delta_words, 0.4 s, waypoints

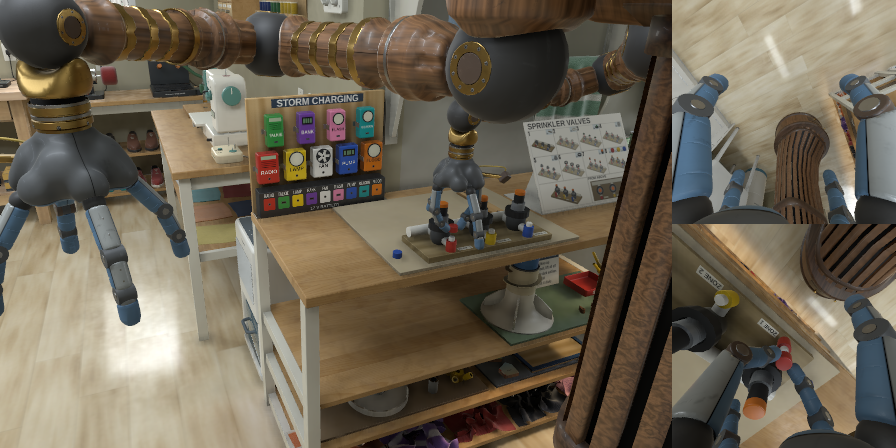R 303 536 1197, 1 100 0, -94 1 -33, 20, tips 0 -19 179, 116 0 177, 0 20 179, -122 0 175. L -294 313 551, 0 100 0, -65 1 76, 195, tips 0 110 179, 110 0 179, 0 -110 179, -110 0 179. Camera 639, 0 41 91, 100 0 0

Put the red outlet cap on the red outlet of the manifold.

R down 2 tipaway 0 close 15t500508496i500500500m500488494r500500500 L right 0
